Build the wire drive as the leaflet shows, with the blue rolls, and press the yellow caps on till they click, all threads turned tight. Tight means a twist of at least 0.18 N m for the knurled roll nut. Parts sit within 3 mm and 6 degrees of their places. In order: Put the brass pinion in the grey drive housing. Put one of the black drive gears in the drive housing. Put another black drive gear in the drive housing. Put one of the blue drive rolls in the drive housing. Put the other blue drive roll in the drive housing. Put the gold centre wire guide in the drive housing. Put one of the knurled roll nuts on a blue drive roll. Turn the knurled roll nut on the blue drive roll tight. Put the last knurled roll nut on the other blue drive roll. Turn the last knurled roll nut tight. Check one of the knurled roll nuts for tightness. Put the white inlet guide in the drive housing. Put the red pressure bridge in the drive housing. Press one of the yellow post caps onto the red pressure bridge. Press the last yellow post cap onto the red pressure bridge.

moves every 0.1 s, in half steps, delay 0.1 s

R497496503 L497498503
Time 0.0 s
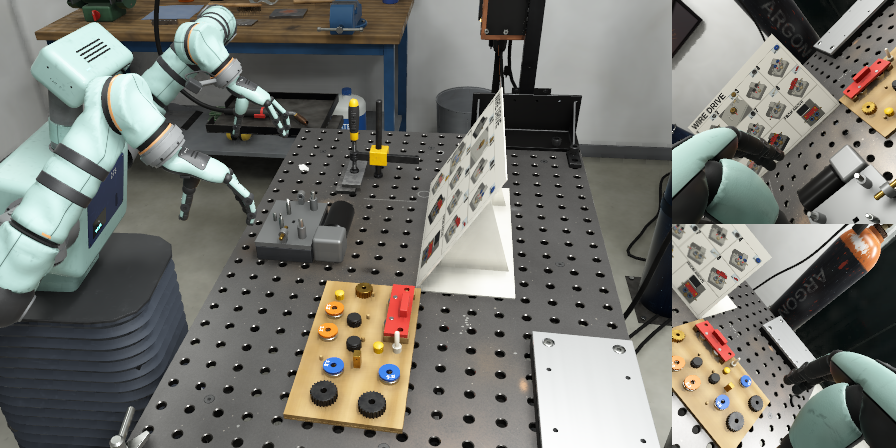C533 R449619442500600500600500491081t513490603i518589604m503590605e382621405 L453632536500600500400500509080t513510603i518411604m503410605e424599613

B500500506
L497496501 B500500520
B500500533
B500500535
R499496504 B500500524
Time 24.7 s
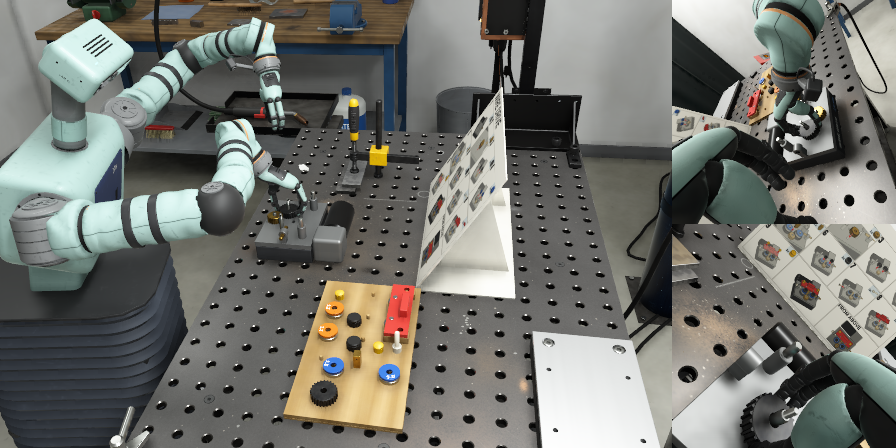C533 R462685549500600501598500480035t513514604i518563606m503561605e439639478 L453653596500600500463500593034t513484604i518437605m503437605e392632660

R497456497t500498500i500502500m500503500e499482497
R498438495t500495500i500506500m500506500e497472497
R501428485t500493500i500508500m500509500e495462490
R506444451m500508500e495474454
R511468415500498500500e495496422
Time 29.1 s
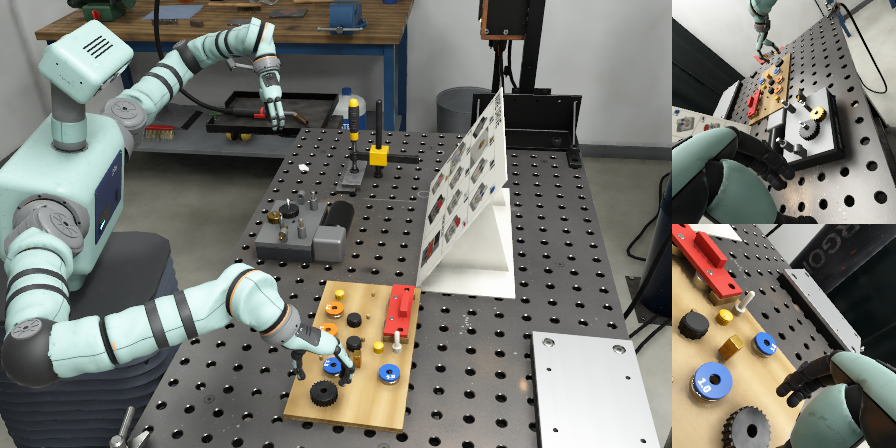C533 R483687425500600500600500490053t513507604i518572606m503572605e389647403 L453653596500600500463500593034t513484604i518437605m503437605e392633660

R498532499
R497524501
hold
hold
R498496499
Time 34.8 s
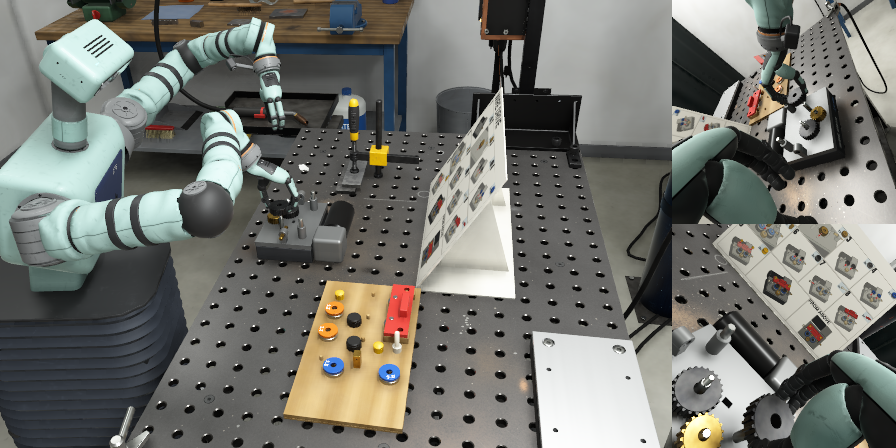C533 R459674535500600500598500481033t514515604i518562605m503560605e437631464 L453653596500600500463500593034t513484604i518437605m503437605e392633660

R497502497
R499508497502502501500
R499512497
R497512497t500519495e504524499
R496510499
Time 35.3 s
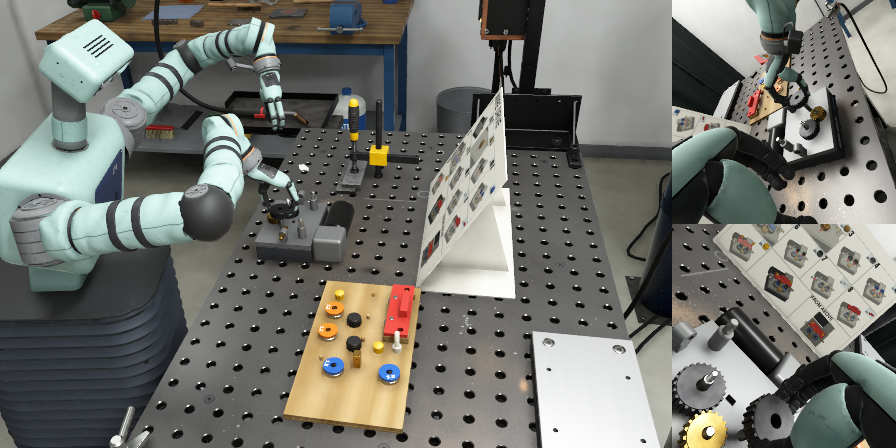C533 R459676534500600500598500480033t514515604i518562605m503560605e438632464 L453653596500600500463500593034t513484604i518437605m503437605e392633660

R498508499
R498506499
R496504499
hold
hold
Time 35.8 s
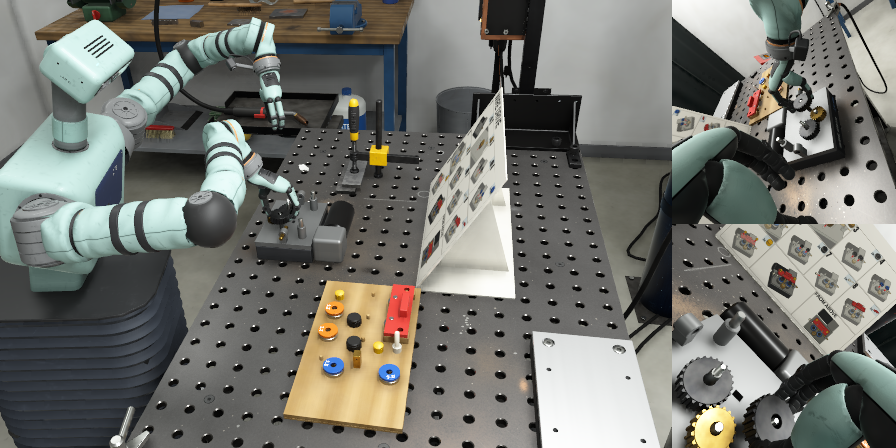C533 R459679535500600501598500480033t513515604i518562605m503561605e438635464 L453653596500600500463500593034t513484604i518437605m503437605e392633660

hold
R499508497
R499520497
R497524497
R497524497
hold
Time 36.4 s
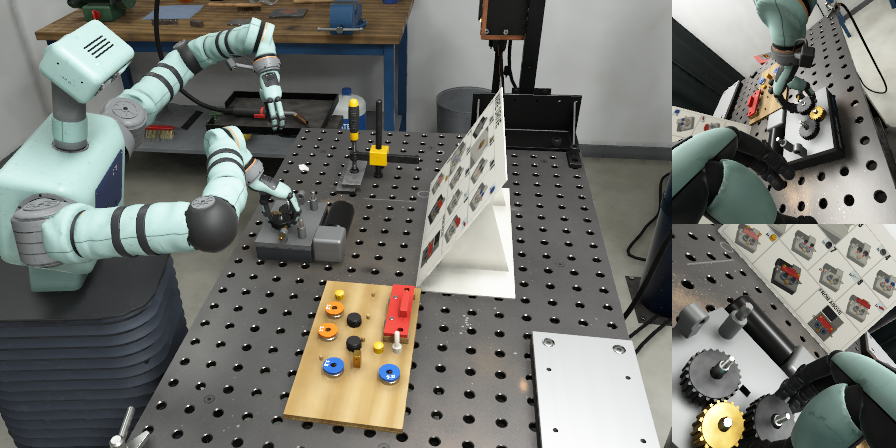C533 R459683535500600500598500480033t513515604i518562605m503561605e438638464 L453653596500600500463500593034t513484604i518437605m503437605e392633660

R497500497
hold
hold
Rt501510499i499494499m500497499
Rt500499500i500499500m500499500
R499496497i500501500m500501500
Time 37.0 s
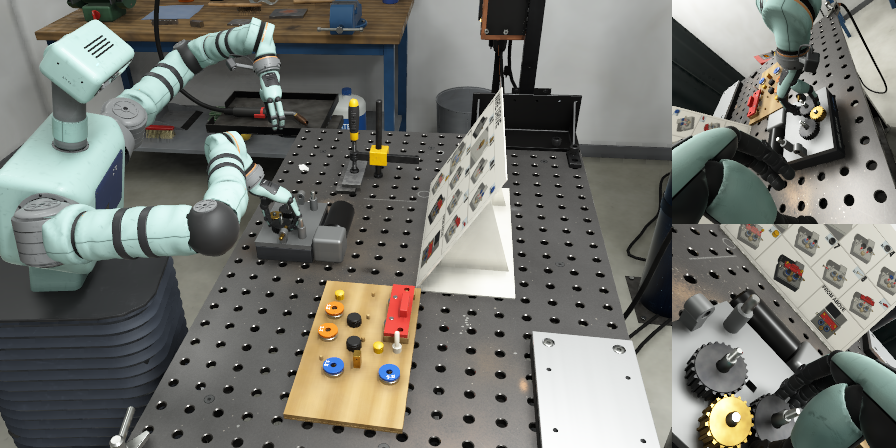C533 R459685534500600500598500480034t514515604i518562605m503561605e439639464 L453653596500600500463500593034t513484604i518437605m503437605e392633660

R498492499t500499500i500501500m500502500
R496476499t500499500i500502500m500503500
R497456497t500498500i500503500m500503500
R499438496t499494500i500508500m500508500
R505430487t499495500i499506500e493468489
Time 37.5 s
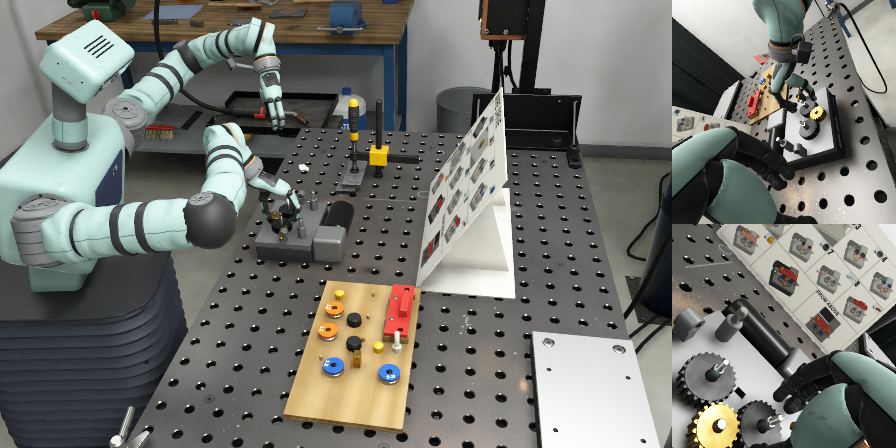C533 R459679534500600501598500480041t514512604i518566605m503564605e438636464 L453653596500600500463500593034t513484604i518437605m503437605e392633660

R520444456500498500500e490492461
R535466425e486514430
R543484407500498500500m500501500e481532419
R545496401498496499500
R546498404
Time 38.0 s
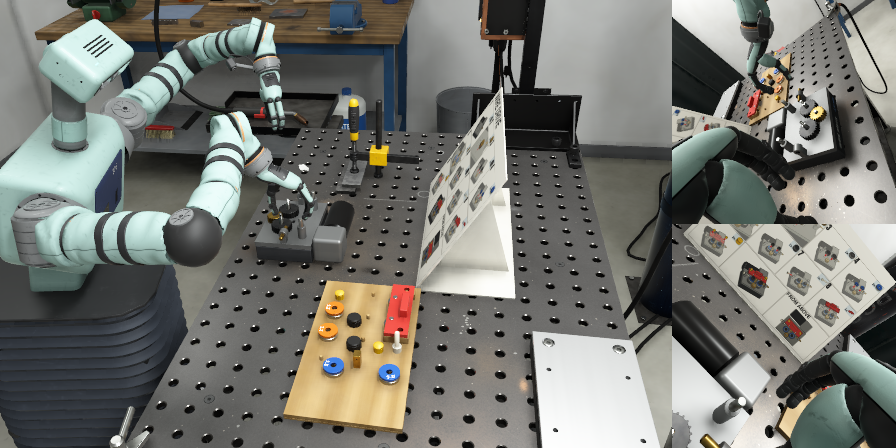C533 R468669517499600501598501482051t513507604i518571605m503571605e434634450 L453653596500600499463500593034t513484604i518437605m503437605e392633660

R546498406500498500500
R546496404500498500500
R546498404498498499500e470538447
R546498404498496499500
R546498404
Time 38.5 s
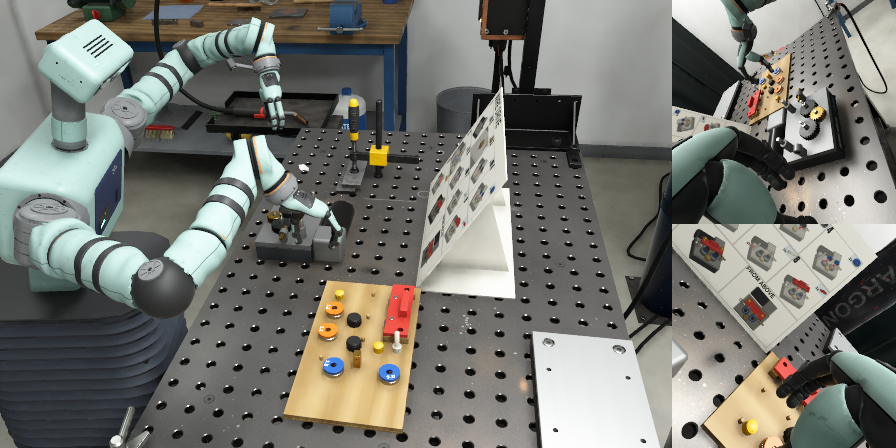C533 R481669491499600500599501485051t513507604i518571605m503571605e426643431 L453653596500600500463500593034t513484604i518437605m503437605e392633660

R544496403499498497500
R544496403499498497500
R546496406501498498500
R546498406500496500500
R546498404
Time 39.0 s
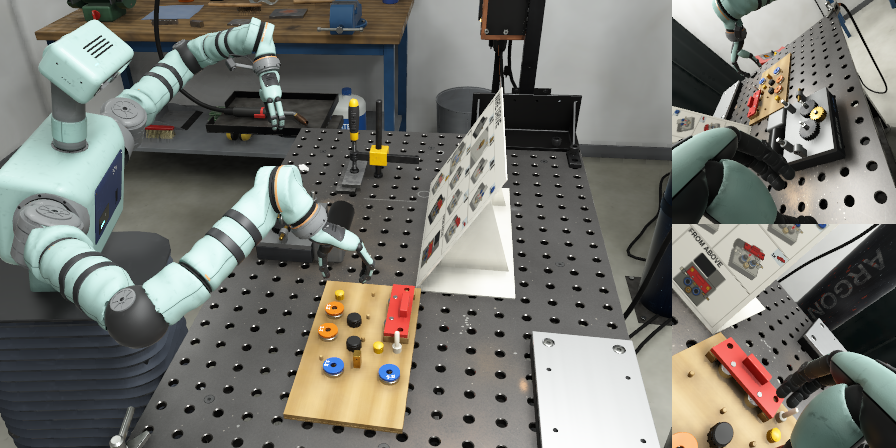C533 R495669464499600501599501488051t513507604i518571605m503571605e418648421 L453653596500600500463500593034t513484604i518437605m503437605e392633660

R545500408499498497500
R540510415499498497500
R537520424499498497500
R529532440
R521544457
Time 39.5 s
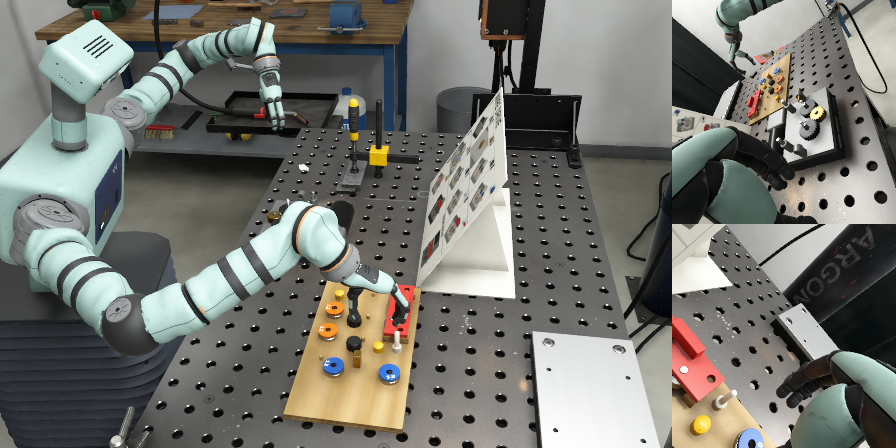C533 R507673440500600500600500490051t513507604i518571605m503571605e416651420 L453653596500600500463500593034t513484604i518437605m503437605e392633660

R515544469
R510538478
R504522489
R499506497
hold
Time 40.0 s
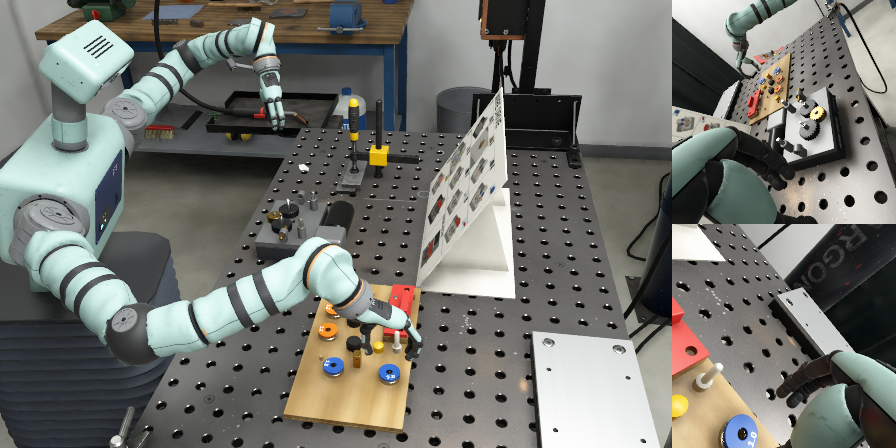C533 R510683433500600500600500490051t513507604i518571605m503571605e416656420 L453653595500600500463500593034t513484604i518437605m503437605e392633660

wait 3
R497496501
R497496503
hold
R497496501
hold
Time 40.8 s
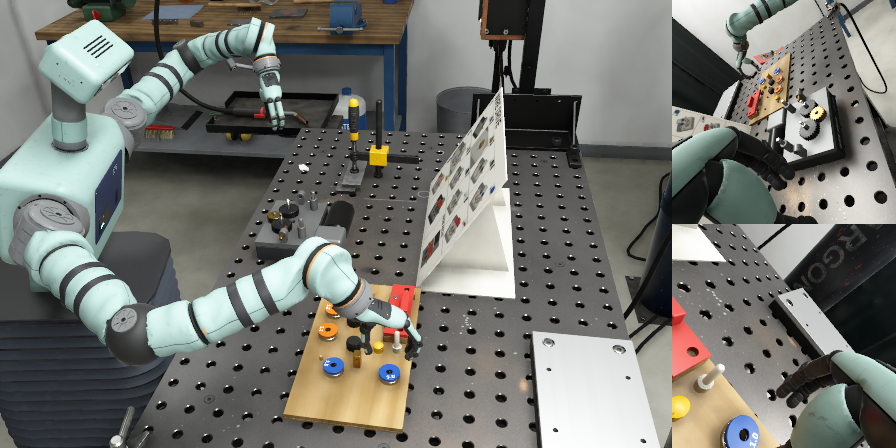C533 R510682434500600500600500490051t513507604i518571605m503571605e416656420 L453653596500600500463500593034t513484604i518437605m503437605e392633660

hold
R498514499t500503500i500499500m500499500
R499530497t500509500i500495500m500498500
R499536497t500503500i500499500m500499500
R498536499500498500500t500499500m500499500
R497534501
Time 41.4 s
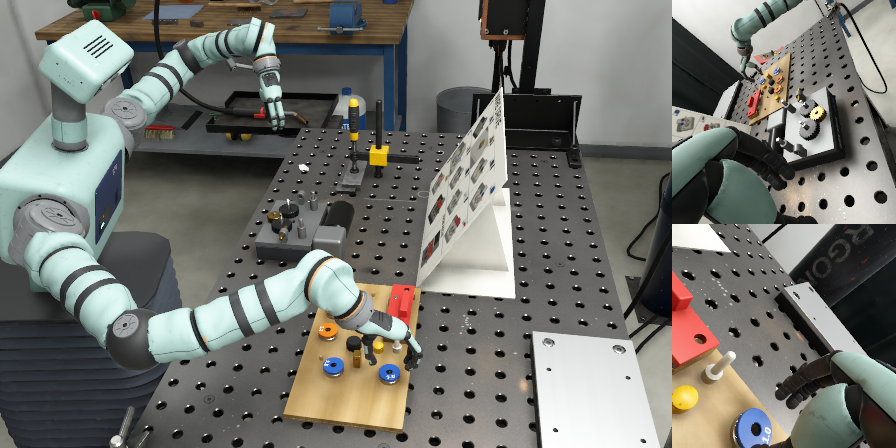C533 R510689433500600500600500490044t513512604i517568605m503570605e416658420 L453653596500600500463500593034t513484604i518437605m503437605e392633660

R498530499500500500500
R498516499
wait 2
Rt500503500i500497500m500497500
Rt500505500i500495500m500495500
Rt500505500i500495500m500495500
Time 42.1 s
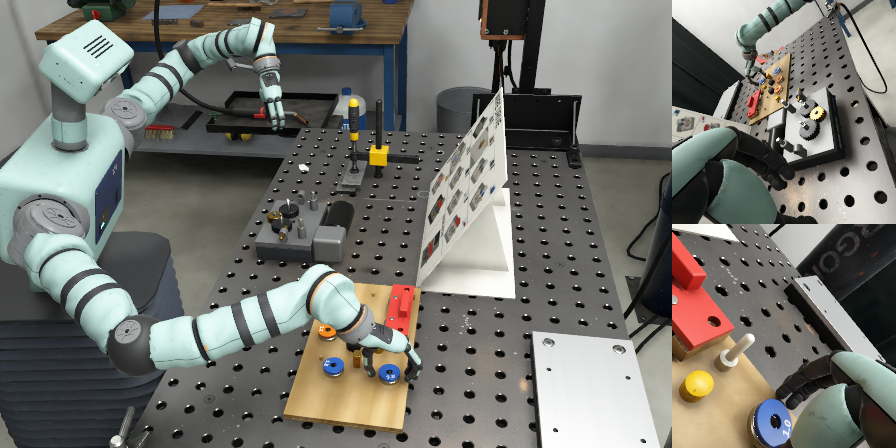C533 R510695434500600500600500491046t513510604i518569605m503569605e415661421 L453653596500600500463500593034t513484604i518437605m503437605e392633660

Rt500504500i500495500m500495500
Rt500504500i500495500m500495500
Rt500504500i500494500m500495500
Rt500504500i500495500m500495500
Rt500499500i500499500m500495500
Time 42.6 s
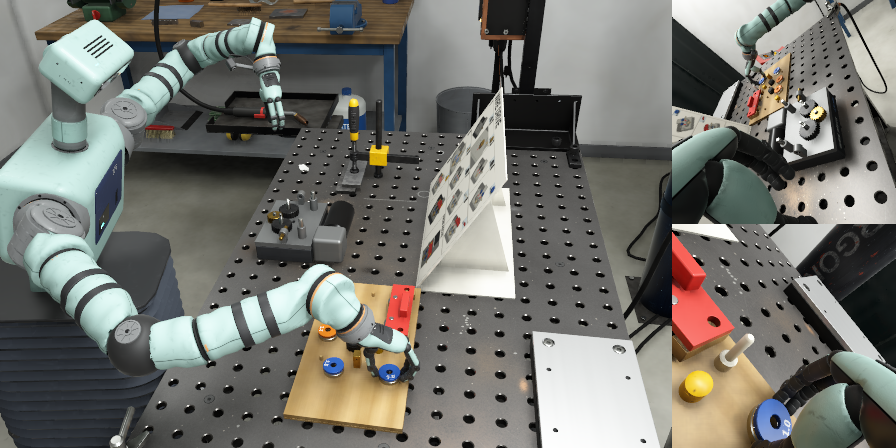C533 R510695433500600500600500491032t513516604i517561606m503561605e415661421 L453653596500600500463500593034t513484604i518437605m503437605e392633660

Rm500495500
Rt500507499i500494499m500499500
Rt501517497i500489498m500498499
Rt501522495i500487497m500496498
R496494501
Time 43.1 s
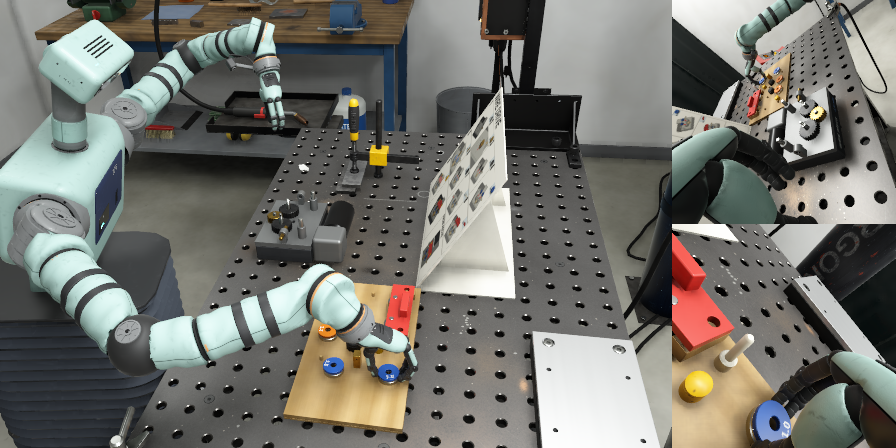C533 R510695433500600500600500491029t513516604i518559606m503558606e415661421 L453653596500600500463500593034t513484604i518437605m503437605e392633660

R497476501t502521495i499486496m500493498
R496454505
R489434519t502517496i499487497m501494498
R481418538t502515496i499489497m501495498
R476414551t502517496i499487497m501494498
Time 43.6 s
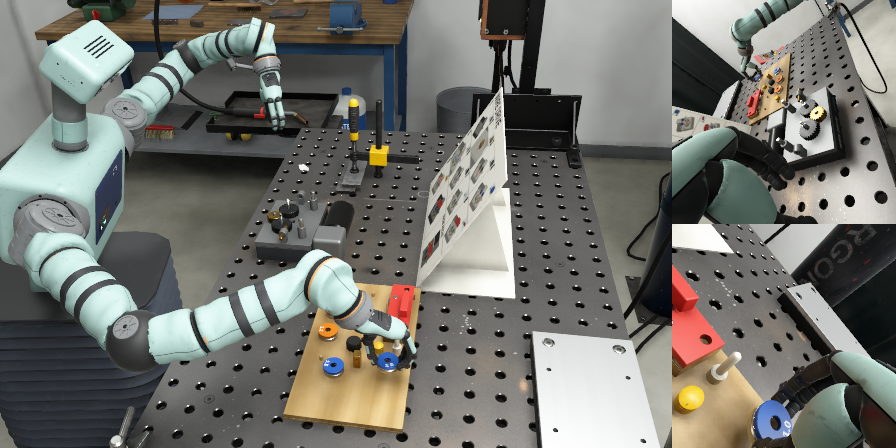C533 R510687435500600500600500491028t512518605i518559606m503558605e415658420 L453653595500600500463500593034t513484604i518437605m503437605e392633660

R473420560t502520495i499486496
R467440575t502521495
R461462588
R459482594
R458492597
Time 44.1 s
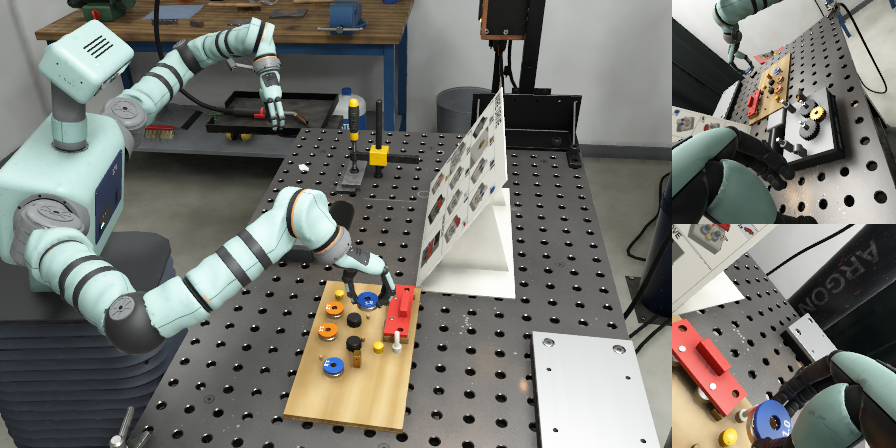C533 R502669454500600500600499491028t513517605i517559606m504558605e417650421 L453653596500600500463500593034t513484604i518437605m503437605e392633660

R457496599
R457498599
R457498599
R458496597
R456496597
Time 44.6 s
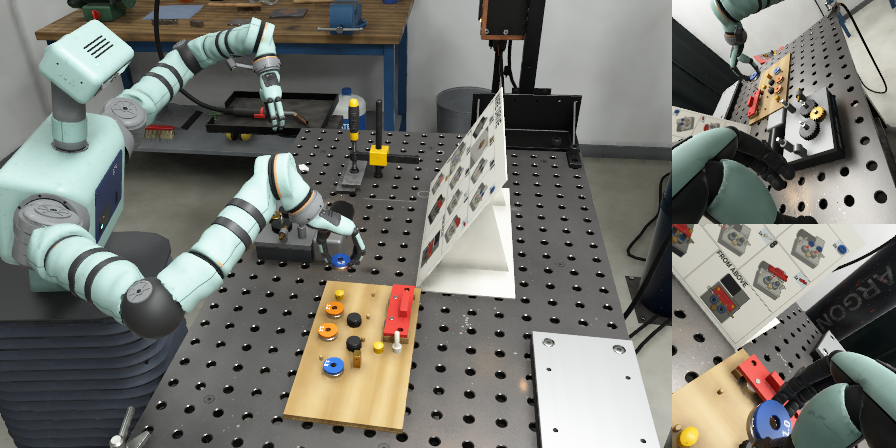C533 R491669481500600500600500490028t513517605i517559606m504558605e423648427 L453653596500600500463500593034t513484604i518437605m503437605e392633660

R456496597
R458496596
R458496596
R456496595
R456496595e529484574
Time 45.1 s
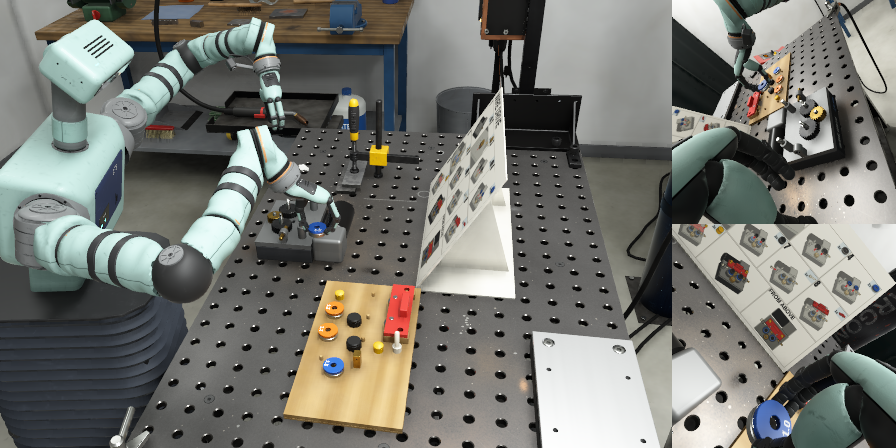C533 R479669508500600499600500491028t513517605i517559606m504558605e432642441 L453653596500600500463500593034t513484604i518437605m503437605e392633660

R456496595e527486581
R456496595
R456496595
R460496592
R465504575
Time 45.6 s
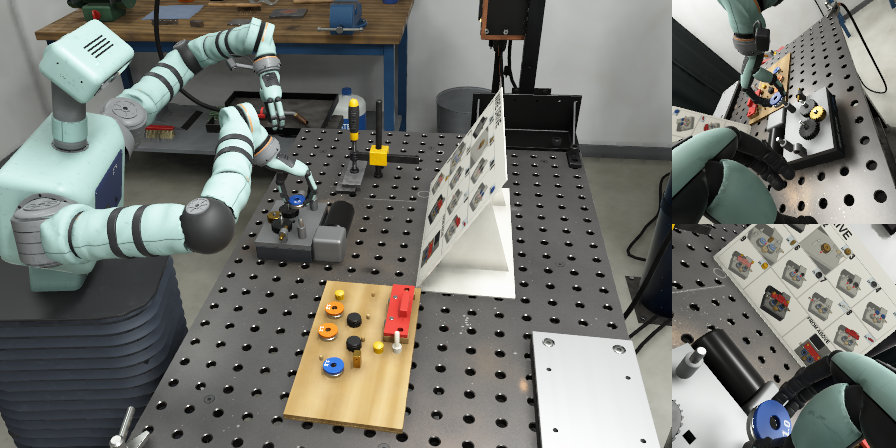C533 R468669535500600499600500490028t513517605i517559606m504558605e438635463 L453653596500600500463500593034t513484604i518437605m503437605e392633660

R473512552e504508550
R483514530e503518533
R490512516
R494508506
R495504502
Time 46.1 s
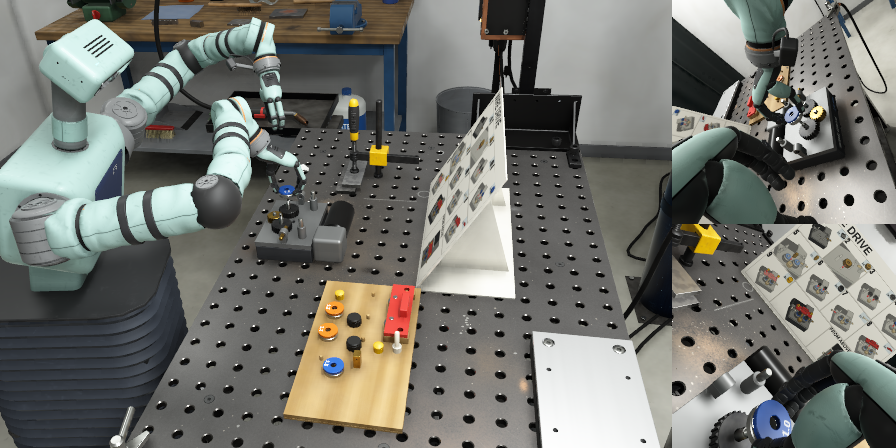C533 R462673549500600499600500490028t513517605i517559606m504558605e439635476 L453653596500600500463500593034t513484604i518437605m503437605e392633660

hold
Rt503521495
hold
hold
hold
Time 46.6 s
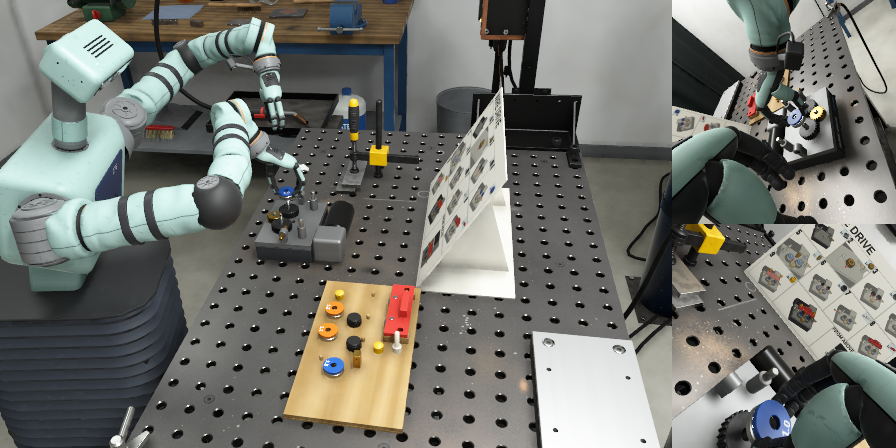C533 R462674550500600500600500491028t513518605i517559606m504558605e439635477 L453653596500600500463500593034t513484604i518437605m503437605e392633660

hold
R498498495
hold
hold
hold
R499504497
